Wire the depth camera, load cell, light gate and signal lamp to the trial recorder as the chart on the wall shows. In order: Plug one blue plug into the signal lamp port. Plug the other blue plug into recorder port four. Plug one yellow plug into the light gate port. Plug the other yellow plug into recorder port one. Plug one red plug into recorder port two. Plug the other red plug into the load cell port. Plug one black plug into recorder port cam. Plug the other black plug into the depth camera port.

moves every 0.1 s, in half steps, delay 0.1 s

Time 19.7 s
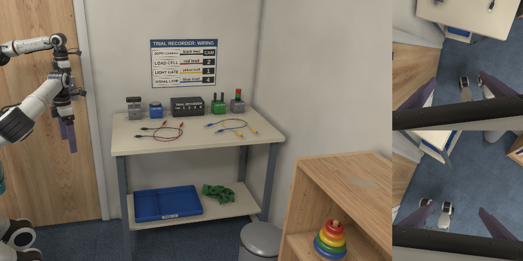C524 R373645523500600500557500418128e369591449 L337623619500600500557500418128e264573614

hold
R500496500 L500496500
R500488500e500488500 L500488500e500488500
R500478500e500476500 L500478500e500476500
R500468500e500466500 L500468500e500466500
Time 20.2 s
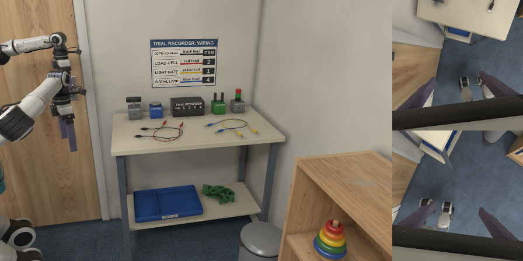C524 R373642523500600500557500418128e369589449 L337620619500600500557500418128e264571614

R500458500e500460500 L500458500e501462499
R500448500e499456501 L500448500e503458497
R500452500e500458500 L500452500e501458499
R500458500e500458500 L500458500e500458500
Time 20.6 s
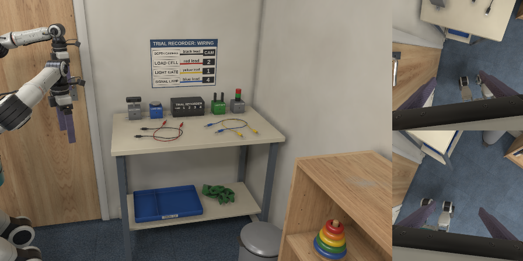C524 R373633523500600500557500418128e369582449 L337611619500600500557500418128e264564614

R500460500e500458500 L500460500e500460500
R500458500e500460500 L500460500e500460500
R500462500e500462500 L500462500e500460500
R500462500e500460500 L500462500e500460500
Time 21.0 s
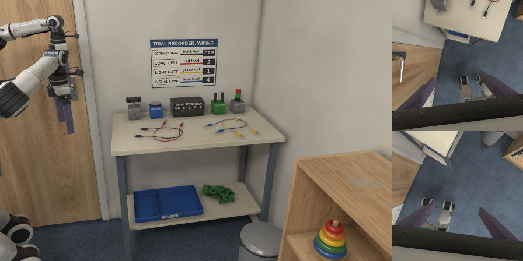C524 R373624523500600500557500418128e369573449 L337602619500600500557500418128e264555614

R500460500e500460500 L500460500e500460500
R500460500e500460500 L500460500e500460500
R500462500e500460500 L500462500e500460500
R500462500e500460500 L500462500e500460500
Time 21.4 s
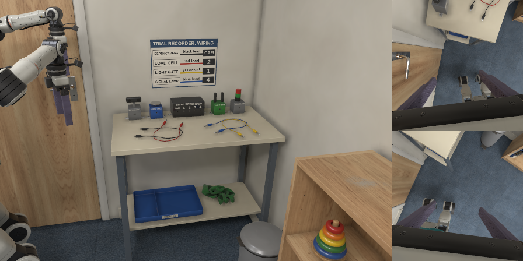C524 R373615523500600500557500418128e369564449 L337593619500600500557500418128e264546614

R500462500e500462500 L500462500e499460501
R500462500e500462500 L500460500e499460501
R500460500e500460500 L500460500e500460500
R500460500e500460500 L500460500e500460500
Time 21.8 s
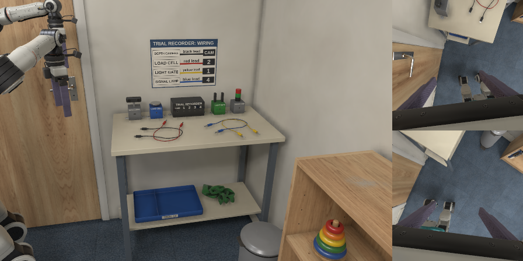C524 R373607523500600500557500418128e369555449 L337584619500600500557500418128e264537614

R500462500e500460500 L500462500e500460500
R500468500e501462499 L500468500e497462503
R500478500e501470499 L500478500e496468504
R500490500e501484499 L500490500e499482501
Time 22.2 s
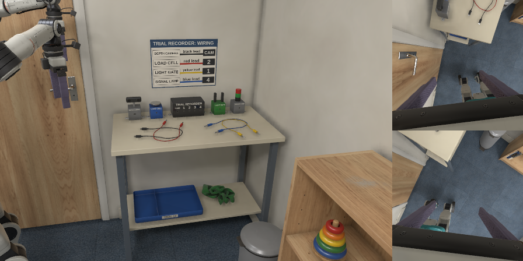C524 R373599523500600500557500418128e369546449 L337576619500600500557500418128e264528614

hold
hold
hold
hold
R512480520500500500460 L500498500
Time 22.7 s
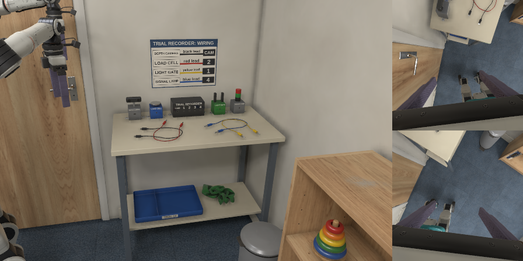C524 R373598523500600500557500418128e369544449 L337576619500600500557500418128e264526614

R524462542500500500460
R532448562500500500460
R540438571500500500460
R541436573500500500460e489470589
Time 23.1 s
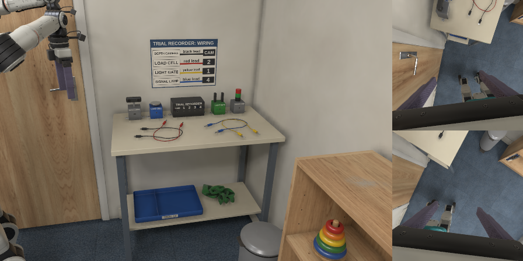C524 R378589533499600500557500418094e369539463 L337576619500600500557500418128e264526614

R538442567501500499460e485474585
R531456552500500497470
R521470533
R512486517
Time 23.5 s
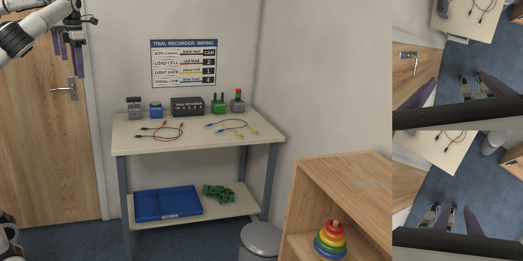C524 R385579545499600500557500418036e367536477 L337576619500600500557500418128e264526614

hold
hold
R500498500
B500500499
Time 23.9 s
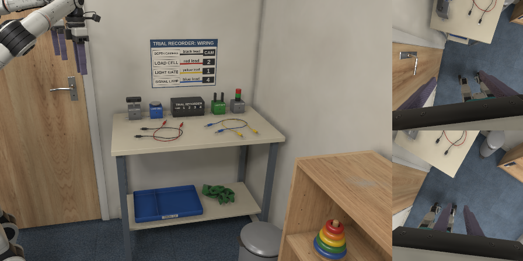C524 R387577547500600500557500418036e366535480 L337576619500600500557500418128e264526614

B500500491
B501500477
L503500497 B502500462
R503500497 B502500448
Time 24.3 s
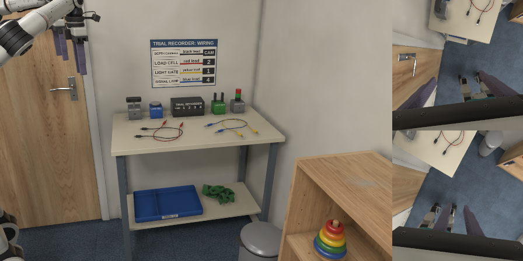C524 R387577544500600500555500416036e365535477 L340576617500600500555500416128e267526614

R501500496 B503500438
B503500433
L501500499 B503500432
B502500435
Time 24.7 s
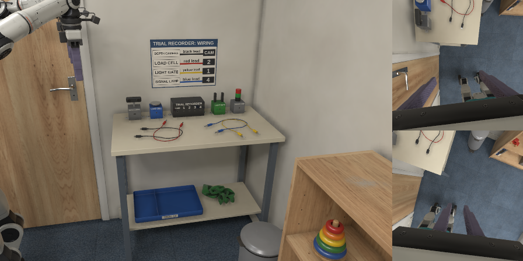C524 R392577521500600500539500408036e358535459 L359576602500600500539500408128e286526612

R500500500 B502500443
B502500454
B502500467
R500500503 L499500504 B501500483
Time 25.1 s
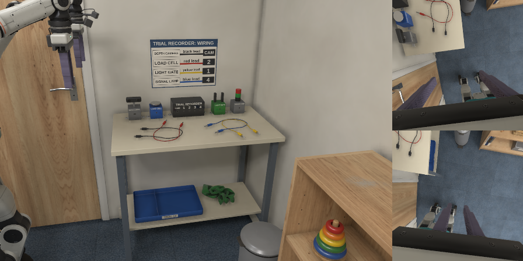C524 R392577498500600500522500402036e347535444 L374576584500600500522500402128e304526607

R500500503 B503500493
R499500504 B510499489
L501500501 B520499477
B531499464
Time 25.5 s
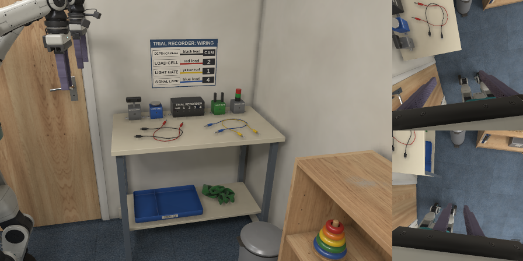C524 R392576494500600500517500402036e346535441 L378575580501600500517500402128e310526605

L506502497 B540499454
R503502497 L504502498 B547498445
B554497437
L501500496 B559496431
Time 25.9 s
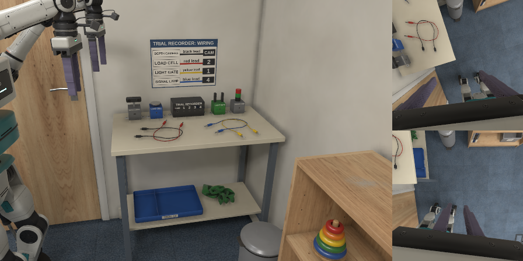C524 R405577479500600500504500400036e352535432 L402576566500600500504500400128e338526601

B562496427
B564495425
B564495424
B563496426
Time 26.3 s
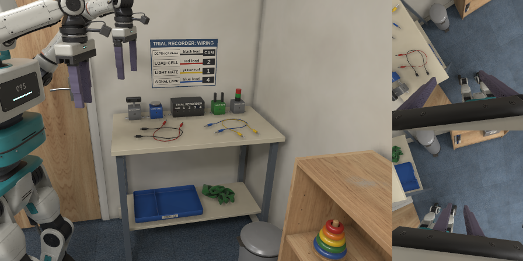C524 R421577450500600500482500402036e359535417 L437576536500600500482500402128e383526584

B560496429
B556496434
R497498500 B550497441
B542498450
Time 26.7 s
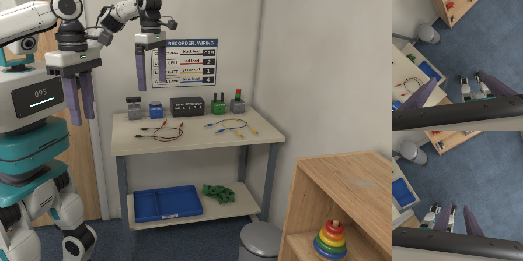C524 R430577420500600500461500408036e362535401 L465576500500600500461500408128e422526559

B534499460
R499498504 B525499471
L499498504 B515500482
R500498503
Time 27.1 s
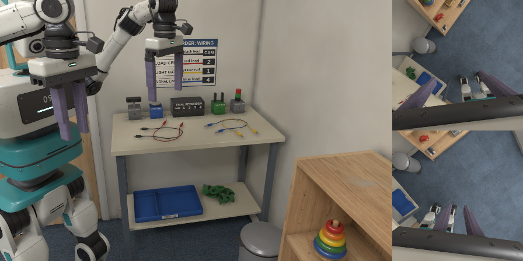C524 R432577401500600500449500414036e362535392 L477576476500600500449500414128e442526540

L497498506 B503500504
B506500512
B511500518
B515501525
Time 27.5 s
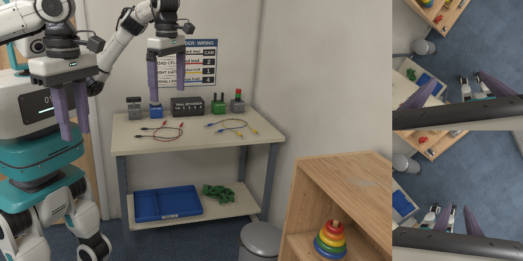C524 R434576401500600500449500414036e365535391 L478575476501600500450500414128e444526540

R503502500 B519501532
L502500504 B523501538
B526501545
B529501551
